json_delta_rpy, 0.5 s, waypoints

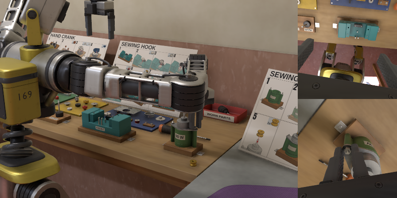R 389 -358 101, 0 0 -100, -91 42 0, 15. L 346 52 367, 0 0 -100, 0 -100 0, 110. Base. Camera -667 -1100 608, 71 64 -31, 67 -74 0

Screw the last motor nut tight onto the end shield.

{"right": {"position": {"x": 0.2, "y": -2.0, "z": 6.7}, "rotation": {"roll": 0.0, "pitch": 0.0, "yaw": 50.4}}, "left": {"position": {"x": 0.0, "y": 0.0, "z": 0.1}}, "base": {"forward": 0.0, "left": 0.1, "turn_left": 0.0}}
